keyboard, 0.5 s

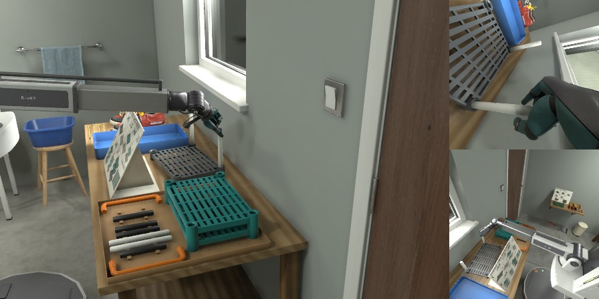R -31 543 1614, 59 80 14, -20 -2 98, 12, tips 14 26 122, 15 71 123, 7 34 82, -8 30 73, -18 31 65. Base. Camera 738, -1 36 93, 100 2 0

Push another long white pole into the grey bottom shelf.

> a1 r15 s1 index -1 -2 0 middle 0 1 2 ring 0 1 4 little -1 1 5
